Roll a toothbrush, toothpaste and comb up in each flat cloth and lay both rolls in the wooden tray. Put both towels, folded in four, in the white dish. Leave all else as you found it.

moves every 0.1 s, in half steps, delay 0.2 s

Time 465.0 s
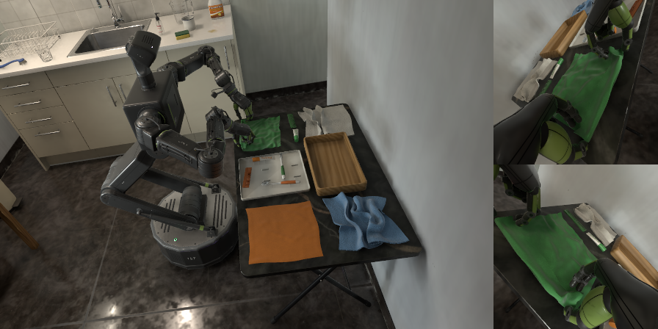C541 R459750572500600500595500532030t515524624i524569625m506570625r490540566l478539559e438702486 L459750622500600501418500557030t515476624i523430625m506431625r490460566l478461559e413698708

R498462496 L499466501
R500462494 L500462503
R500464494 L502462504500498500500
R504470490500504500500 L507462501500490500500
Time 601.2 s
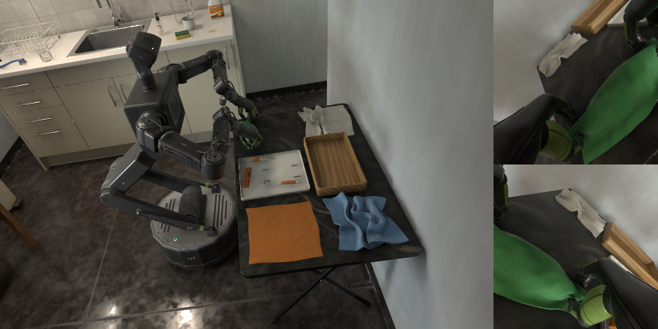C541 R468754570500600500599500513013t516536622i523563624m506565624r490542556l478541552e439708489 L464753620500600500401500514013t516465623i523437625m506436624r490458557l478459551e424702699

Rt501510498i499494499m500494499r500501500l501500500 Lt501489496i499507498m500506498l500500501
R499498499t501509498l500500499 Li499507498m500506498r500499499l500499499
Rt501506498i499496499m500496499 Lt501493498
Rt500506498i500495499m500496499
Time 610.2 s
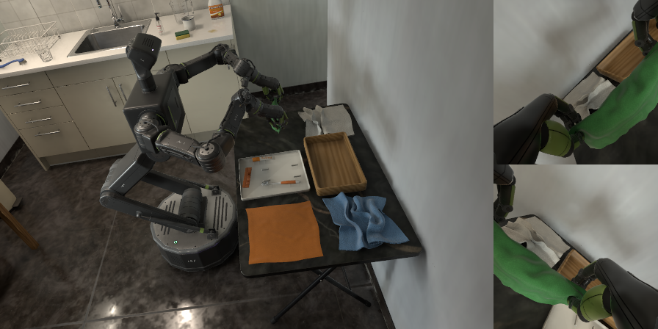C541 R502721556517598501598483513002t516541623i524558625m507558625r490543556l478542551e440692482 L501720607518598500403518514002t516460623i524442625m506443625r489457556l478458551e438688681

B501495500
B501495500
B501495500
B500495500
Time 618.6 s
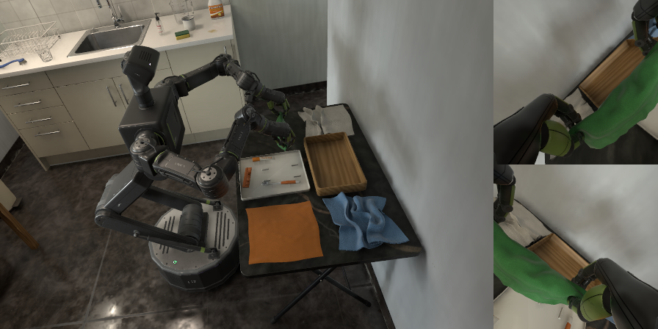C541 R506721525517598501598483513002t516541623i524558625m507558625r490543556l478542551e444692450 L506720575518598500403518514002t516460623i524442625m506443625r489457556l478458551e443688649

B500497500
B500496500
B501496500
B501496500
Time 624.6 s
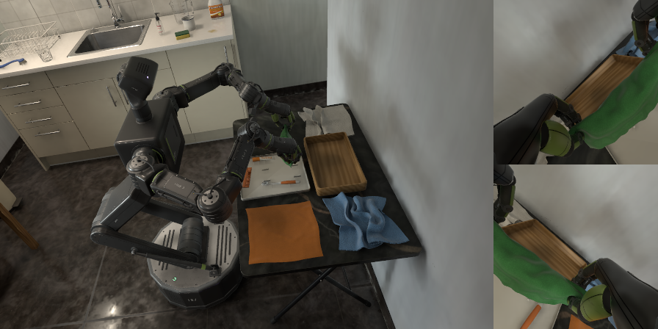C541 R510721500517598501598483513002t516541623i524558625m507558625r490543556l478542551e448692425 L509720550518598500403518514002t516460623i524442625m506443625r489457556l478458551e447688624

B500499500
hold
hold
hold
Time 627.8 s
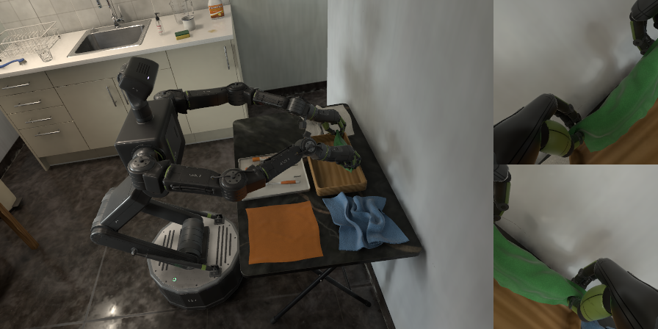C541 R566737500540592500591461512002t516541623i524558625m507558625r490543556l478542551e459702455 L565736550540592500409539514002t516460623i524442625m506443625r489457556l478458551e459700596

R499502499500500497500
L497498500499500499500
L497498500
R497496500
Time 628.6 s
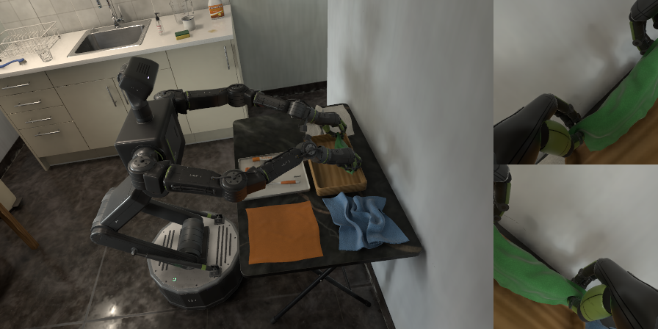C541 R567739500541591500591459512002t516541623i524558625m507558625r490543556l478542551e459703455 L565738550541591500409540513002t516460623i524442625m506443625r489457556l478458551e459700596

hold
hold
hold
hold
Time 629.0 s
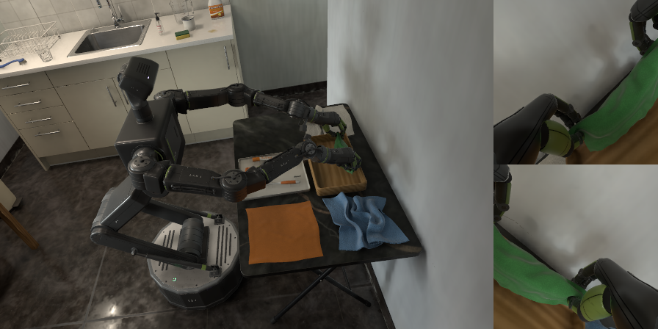C541 R567739500541591500591459512002t516541623i524558625m507558625r490543556l478542551e459703455 L565738550541591500409540513002t516460623i524442625m506443625r489457556l478458551e458700596

R499502499 L497504500
R497508497e500500503 L497508500
R496512499e499502501 L497510500
R496510499e502502504 L497510500
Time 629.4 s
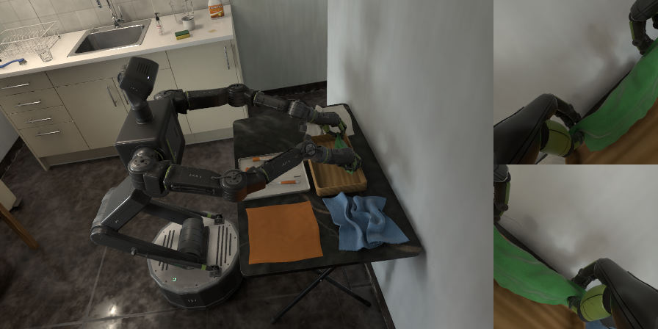C541 R567740500541591500591459513002t516541623i524558625m507558625r490543556l478542551e459703455 L565739550541591500409540513002t516460623i524442625m506443625r489457556l478458551e458701596

R496510499 L496512499
R496510499 L496512499
R494512500 L494512500
R492510500 L492510500
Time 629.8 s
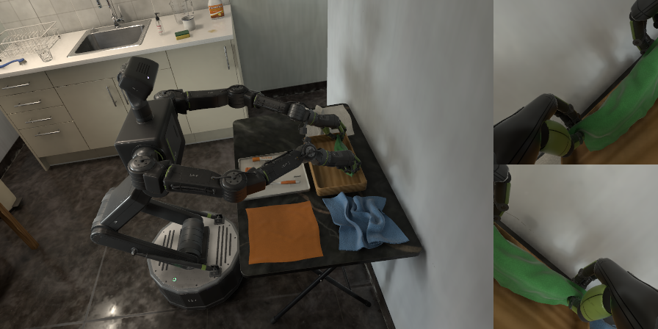C541 R567742500541591500591459512002t516541623i524558625m507558625r490543556l478542551e459704455 L565742550541591500409540513002t516460623i524442625m506443625r489457556l478458551e458702595

R490510499 L489510500
R489510500 L489510500
R489510500 L489510500
R487510499 L487508499
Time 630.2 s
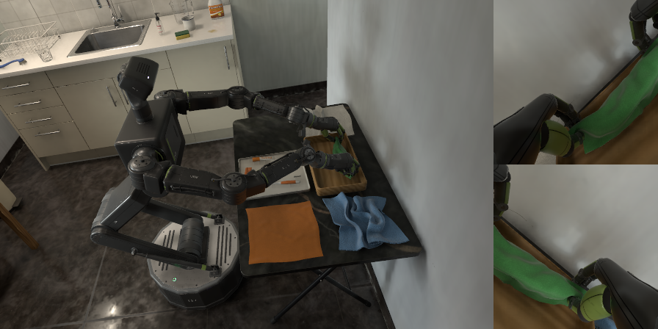C541 R565745500541591500590459513002t516541623i524558625m507558625r490543556l478542551e458706454 L563745550541591500409540513002t516460623i524442625m506443625r489457556l478458551e458704597

R487508499 L489508500
R489506500 L489506500
R489504500 L489506500
R490504499 L489506500
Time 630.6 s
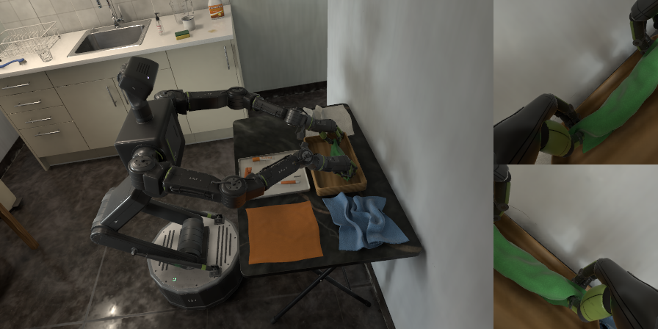C541 R563748500541591500591459512002t516541623i524558625m507558625r490543556l478542551e458707452 L561747550541591500409540513002t516460623i524442625m506443625r489457556l478458551e457706599

R490504499 L489504500
R489504500 L490502502
L493500499
hold
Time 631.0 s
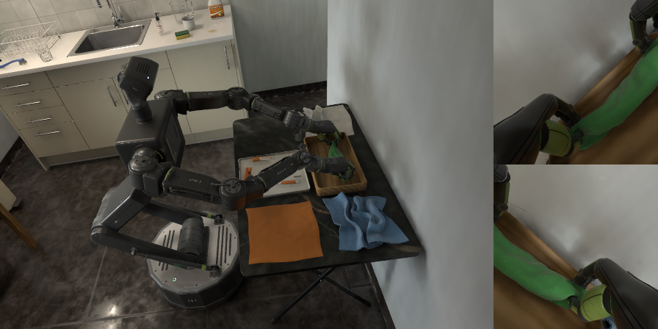C541 R561749500541591500590459512002t516541623i524558625m507558625r490543556l478542551e457708450 L559748550541591500409540513002t516460623i524442625m506443625r489457556l478458551e456707600

L497498500
hold
hold
hold
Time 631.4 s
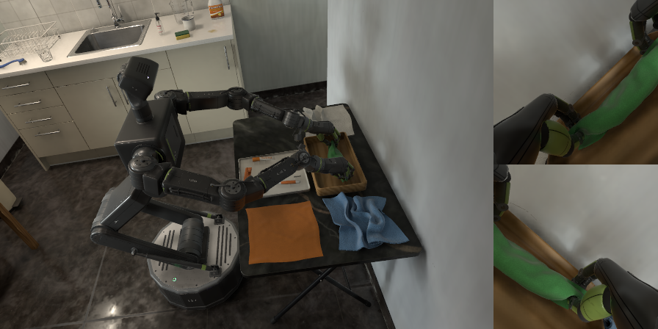C541 R561749500541591500591459512002t516541623i524558625m507558625r490543556l478542551e457709450 L559749550541591500409540513002t516460623i524442625m506443625r489457556l478458551e456707600

hold
R500498500t500508497i499494498m499495498 L500498500t500490496i498507498m500505497
R503498500t500499499i500500499m499501499r500499502l500500502 L503498500t500500499i499500499m500499499r500500502l501501503
Rt499488501i500508500m500508500r500498507l501497505 L503496500t499511501i500492500m501491500r500501505l501503505
R500496500t499485502i500510501m500510501r500498506l501496506 Lt499515501i500490500m500489500r500502505l500502504
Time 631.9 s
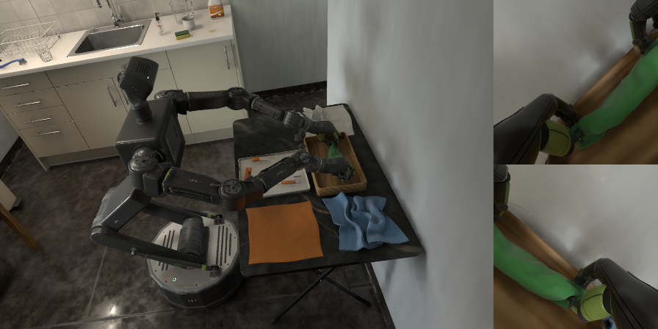C541 R561750500541591500591459512003t516540623i524558625m506558625r490543556l478542551e457708451 L559749550541591500409540513003t516460623i524442625m506442625r489457557l478459552e456707600

R501496499t499486502i500510501m500509501l501498506 L500496500t499515502i500490501m500490501r500501504
Rt500493501i500505501r500500502 L501496499t500507500i500495500m500496500l500500502
Ri500501500m500501500r500500502l500500502 Lt500502500i500499500m500499500r500500502
R497496500r500500502l500500501 L497496500r500500502
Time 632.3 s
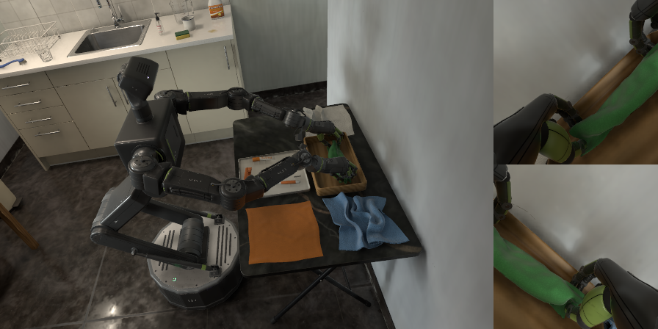C541 R562749500541591500591459512028t515525624i524569626m506569625r490541563l479539558e457708451 L560748550541591500409540513029t515475624i524431626m506431625r490458562l478461556e457707599

R499492499r500500502 L497492503r500500502l501500502
R497486494r500500502 L497486506
R495480490 L496480507l501500502
R495474490 L496476510r500501501
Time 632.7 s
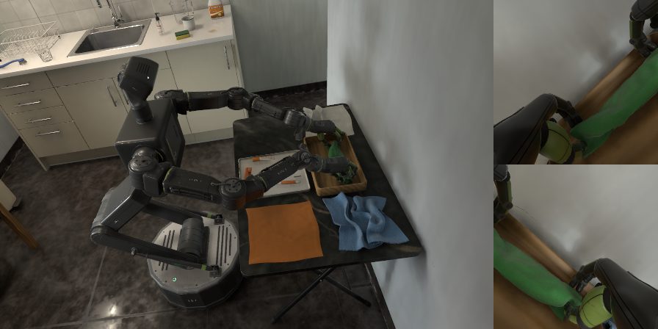C541 R562748499541591500590459513029t515525625i524568626m506568625r490540565l479539559e457708451 L560747551541591500409540513028t515475624i524432625m506432625r490458564l478461558e456706600

R495470490 L495472511
R493468490 L493468513e500476514
R487464490 L489462509r500501501e499478516
R480460492 L482460508e495484520
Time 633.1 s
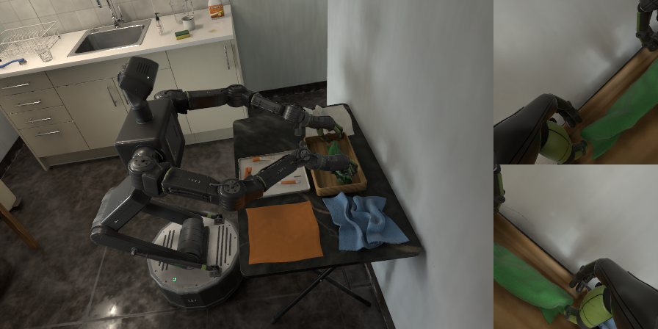C541 R561742497541591500590459512029t515525625i524568626m506568625r490540566l479539559e457705447 L559742553541591500410540513028t515475624i524432625m506432625r490459565l479461560e456703603

R474452492 L473454505e492482526
R472452495 L470452505e491480527
R479468496 L480468503e498482514
Re501490496 Le499496501
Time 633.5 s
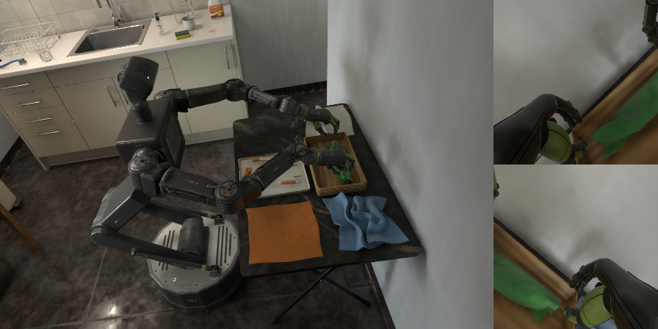C541 R557733495541591500590459512028t515525625i524568626m506568625r490540566l479539559e456702441 L555732554541591500410541513028t515475624i524432625m506432625r490460566l479461560e455699609

L497500500
hold
hold
hold
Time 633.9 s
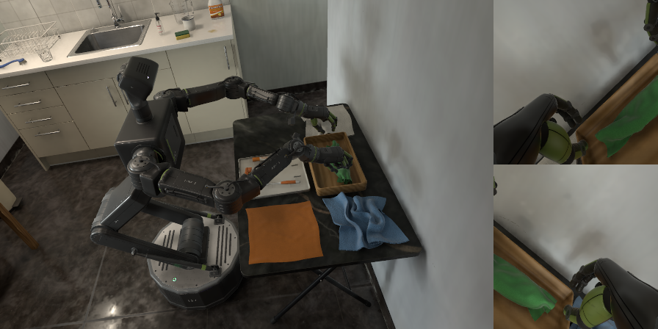C541 R556732495541591500591459512028t515525625i524568626m506568625r490540566l479539559e455700440 L554731554541591500409540513028t515475624i524432625m506432625r490460566l479461560e454698610

R463478495499498507500 L465480505502502507500
R426462491500498514500 L432464513502506513500
R412456488499496516500 L420458515502506516500e475466553
R415462491498496517500e479470455 L420464512501506517500
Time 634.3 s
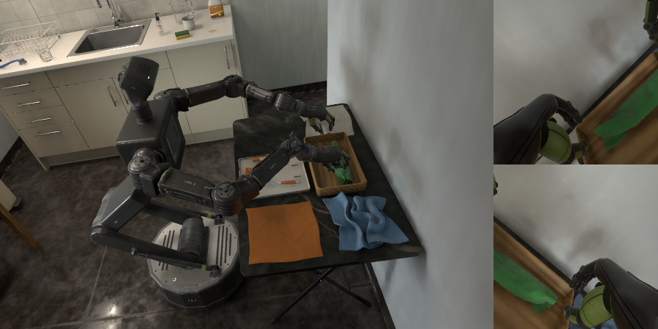C541 R548728494536593500592464513028t515525625i524568626m506568625r490540566l479539559e453698435 L547728556536593500408536516028t515475624i524432625m506432625r490460566l479461560e452696615

R419466490499496518500 L423468515502506518500
R423470491499496518500 L425472515502508518500
R422482492499496518500 L427482513502508518500
R425486492499498516500 L428486515501506517500
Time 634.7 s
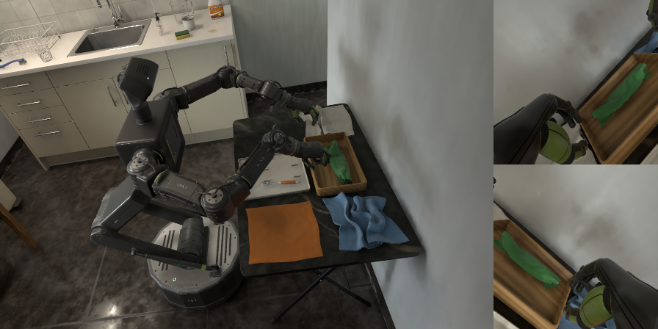C541 R530722492525597500596475516028t515525625i524568626m506568625r490540566l479539559e449693426 L530722559525597500405524521028t515475624i524432625m506432625r490460566l479461560e446689625

R426490494500498514500 L430490516500508514500
R428496495499498513500 L430496516502510513500
R432498494499498510500 L431498518500510511500
R432500494499498510500e482490475 L433498516500510511500
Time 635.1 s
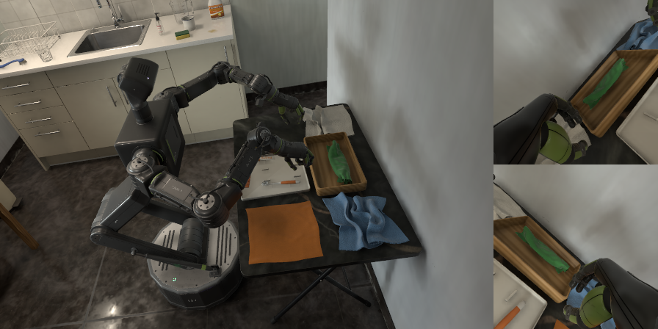C541 R514720491515599500597485518028t515525625i524568626m506568625r490540566l479539559e444691420 L514720563515599500405515527028t515475624i524432625m506432625r490460566l479461560e440688632

R433502495500498511500 L435500516502510510500
R436502495500498511500 L435502516502510510500
R436504495500498511500 L437506517500510511500
R439504498499498510500 L438504519500510511500
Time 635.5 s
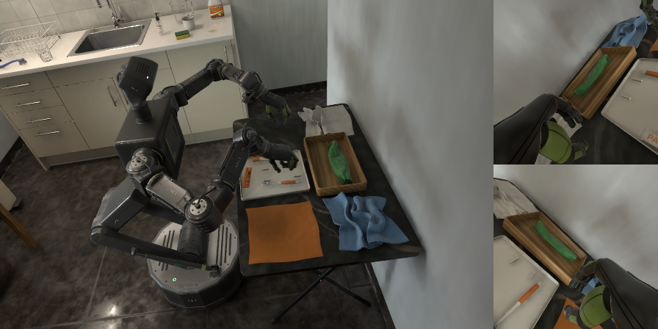C541 R500721489508600500598492520028t515525625i524568626m506568625r490540566l479539559e440690415 L500721566508600500406508534028t515475624i524432625m506432625r490460566l479461560e433688639

R443506496499498510500 L440506517502510510500
R448508497499498510500 L445506517500510508500
R466504498 L466504509500506506500
L489500503500502503500
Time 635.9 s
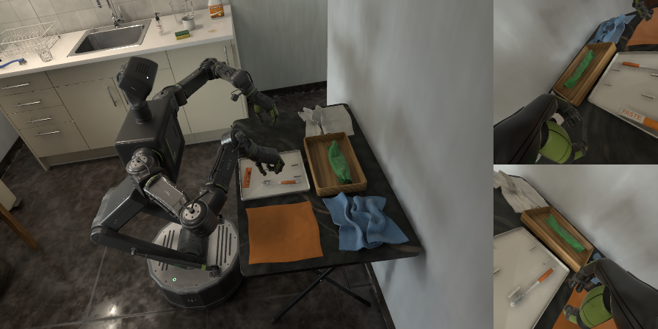C541 R487722489501600500598499521028t515525625i524568626m506568625r490540566l479539559e437690412 L487722571501600500409501541028t515475624i524432625m506432625r490460566l479461560e425688645

hold
hold
hold
R497498500
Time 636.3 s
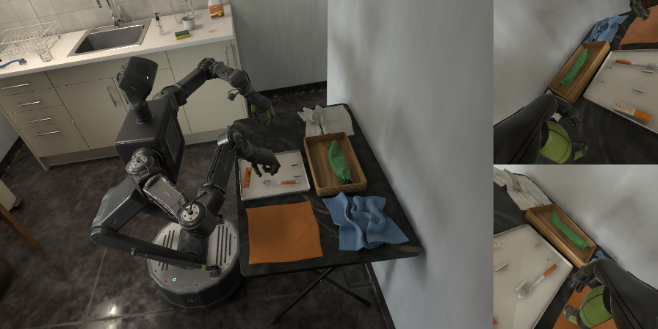C541 R486722489500600500598500521028t515525625i524568626m506568625r490540566l479539559e436690411 L485723571500600500409500542028t515475624i524432625m506432625r490460566l479461560e424688646

R497500500
hold
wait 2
B500497500
B499490500
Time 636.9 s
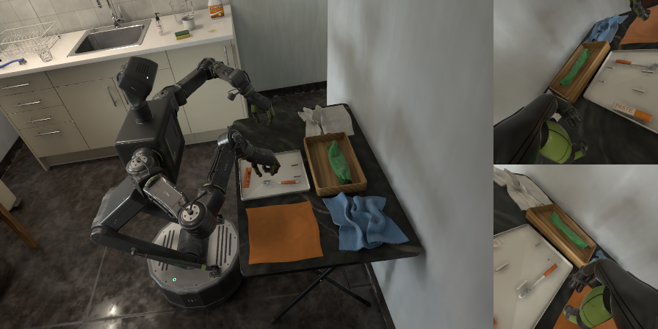C541 R486723489500600500598500521028t515525625i524568626m506568625r490540566l479539559e436691411 L485723571500600500409500542028t515475624i524432625m506432625r490460566l479461560e424688646

B498479500
B496467500
B495457500
B495449500
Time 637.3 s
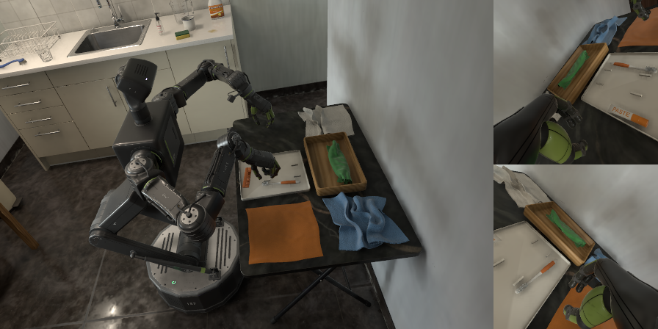C541 R485723481500600499598500521028t515525625i524568626m506568625r490540566l479539559e435691403 L485723563500600499409500542028t515475624i524432625m506432625r490460566l479461560e424688637

B494443500
B494438500
B494436500
B493436500
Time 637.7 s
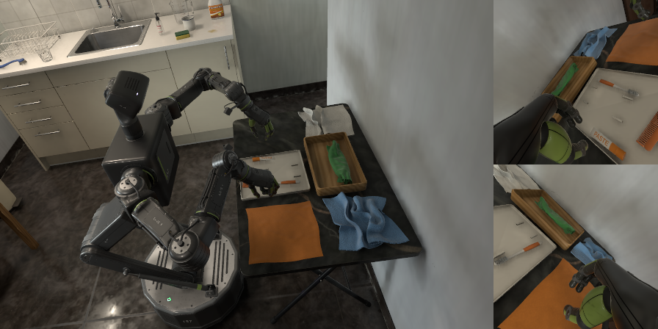C541 R482723456500600500598500521028t515525625i524568626m506568625r490540566l479539559e433691378 L482723538500600500409500542028t515475624i524432625m506432625r490460566l479461560e421688613

B493436500
B494440500
B494445500
B495453500
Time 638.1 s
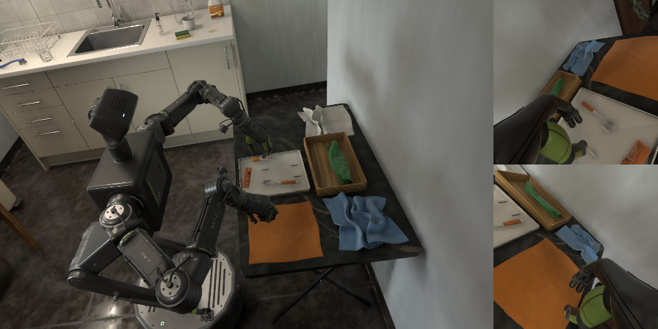C541 R480723428500600500598500521028t515525625i524568626m506568625r490540566l479539559e431691351 L479722510500600500409500542028t515475624i524432625m506432625r490460566l479461560e418688585

B496462500
B497472499
B498483500
hold
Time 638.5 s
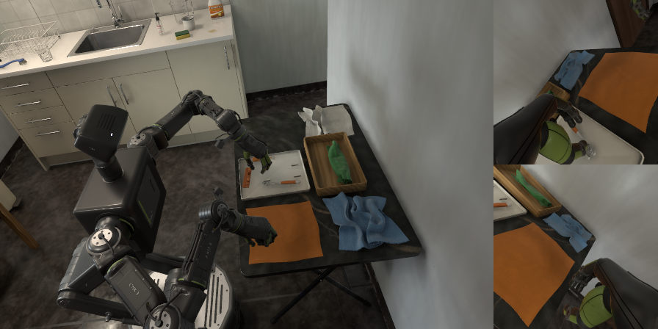C541 R478723410500600500598500521028t515525625i524568626m506568625r490540566l479539559e429691333 L478722492500600500409500542028t515475624i524432625m506432625r490460566l479461560e416688568

hold
hold
hold
hold
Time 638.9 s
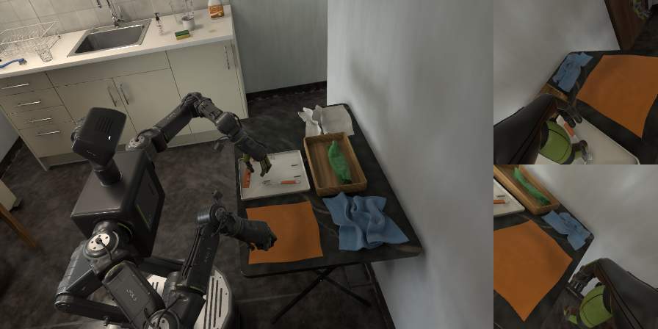C541 R478723410500600500598500521028t515525625i524568626m506568625r490540566l479539559e429691332 L478723492500600500409500542028t515475624i524432625m506432625r490460566l479461560e416688566

hold
hold
hold
hold
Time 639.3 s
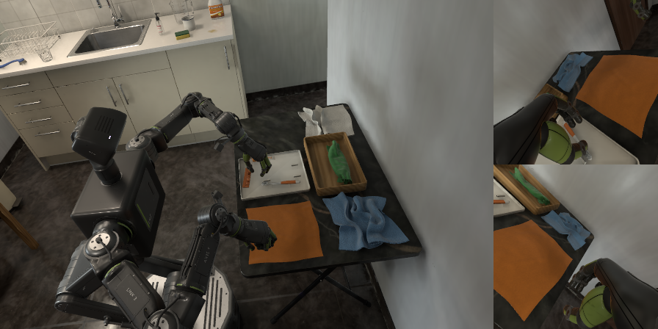C541 R478723409500600500598500521028t515525625i524568626m506568625r490540566l479539559e429691332 L477723491500600500409500542028t515475624i524432625m506432625r490460566l479461560e416688566

Lt500505501i499493501m500505497
Lt500516502i497481502m499517485
Lt501527501i495470500m499524467
Lt501529499i495474499m500519456
Lt500523497i494481496m501508466
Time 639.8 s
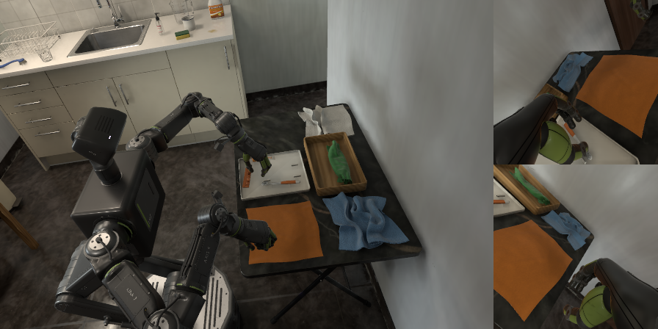C541 R478723409500600500598500521028t515525625i524568626m506568625r490540566l479539559e429691332 L477723491500600500409500542038t515484626i522419627m505443616r490460566l479461560e416688566

Lm501502485
Lm501500495
Lm500500498
hold
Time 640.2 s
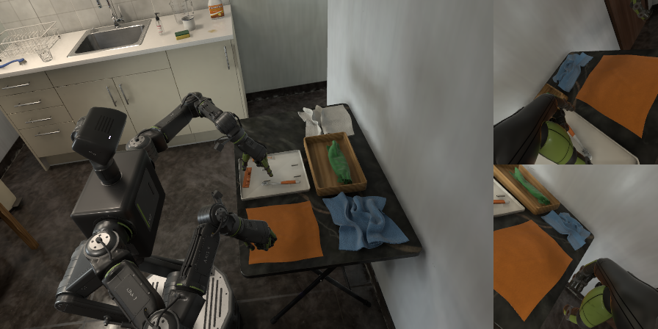C541 R478723409500600500598500521028t515525625i524568626m506568625r490540566l479539559e429691332 L477723491500600500409500542070t515511623i515396624m506457577r490460566l479461560e416688566

hold
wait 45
L485506519500494503500t500490501i500516500
L473512540500490506500t500489501i500518497
L467516546500488508500t500487501i500517494
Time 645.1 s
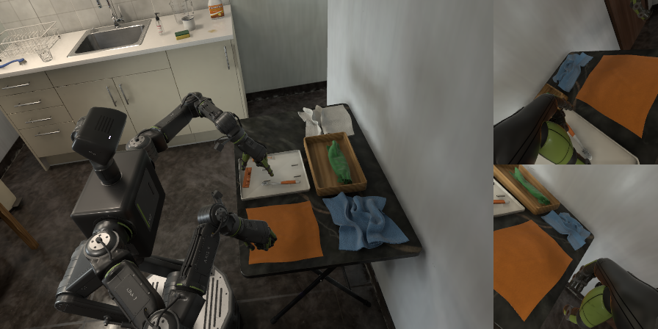C541 R478723409500600500598500521028t515525625i524568626m506568625r490540566l479539559e429691332 L476723493499600500408499540067t515510624i515398624m506457575r490460566l479461560e415689567

L470518543500488508500t500490496i500507492
L471520539500488508500t500489490i500505493
L471518536502488507500t501490493i500502499m500500499
L473520535503488508500t500494502i500506499m500500498r500500498l500500499
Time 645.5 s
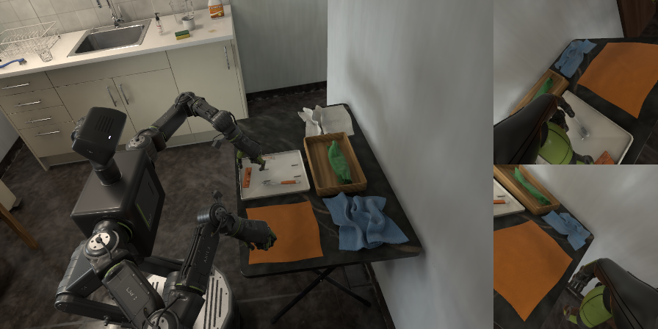C541 R478723409500600500598500521028t515525625i524568626m506568625r490540566l479539559e429691332 L470728503493600500405494532042t515493621i515417616m506457575r490460566l479461560e405690572

L474522533502488510500t500500501i500501498m500500499r501500500l501500500
L474522530502490507500t499499495i500499499l501500500
L474522528500492506500t500496495i500501501r500499500l500500499
L475522526500494506500t500501496i500499499m500500501r499500500l500500501
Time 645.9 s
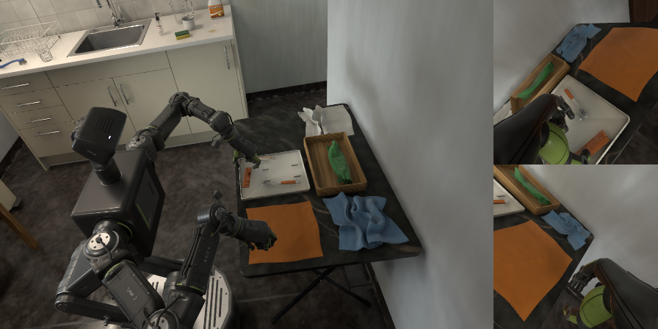C541 R478723409500600500598500521028t515525625i524568626m506568625r490540566l479539559e429691332 L464733510487599500403488523036t516489619i515419614m506457573r491460566l479461559e398691575

L477524525503494506500t500501500i500501499l499500500
L478526520503494506500t500497500i500504498m500500499r500500499l500500499
L478526518502494507500t500500498i500499500m500499500r500500501l501500500
L479526519500492506500t500497499i500503499m500500499r500500499l501500499
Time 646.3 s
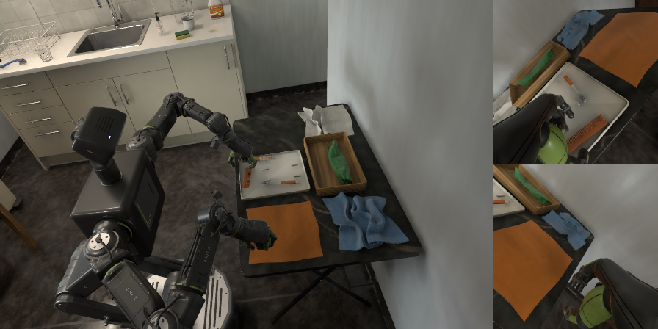C541 R478723409500600500598500521028t515525625i524568626m506568625r490540566l479539559e429691332 L459738516483599500403483518034t515488615i515420614m506457574r490460566l478461559e392691577

L482526516502492504500t500502497i500497499m500500501r500500501l500500501
L487516507
Ll500500501
hold
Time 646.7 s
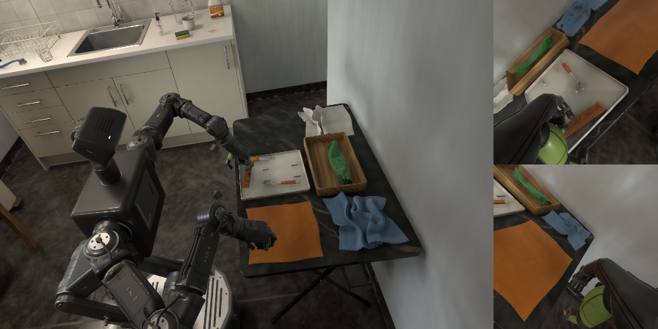C541 R478723409500600500598500521028t515525625i524568626m506568625r490540566l479539559e429691332 L455744519480598500403480513034t515487613i515420613m506457574r490460566l478461559e388692577

hold
hold
hold
L501500499
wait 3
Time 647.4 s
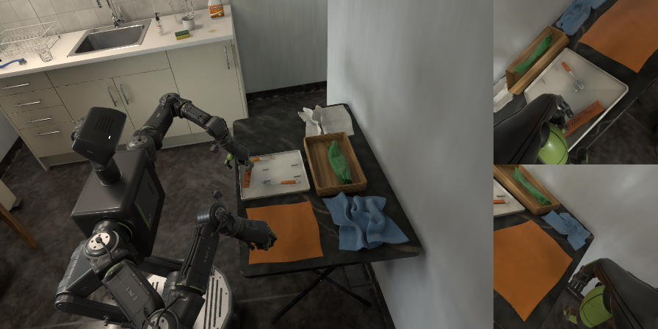C541 R478723409500600500598500521028t515525625i524568626m506568625r490540566l479539559e429691332 L456744519480598500403480514035t515488612i515419613m506457574r490460566l479461560e388692577

L496510499
L494520500
L494522500
L496520499
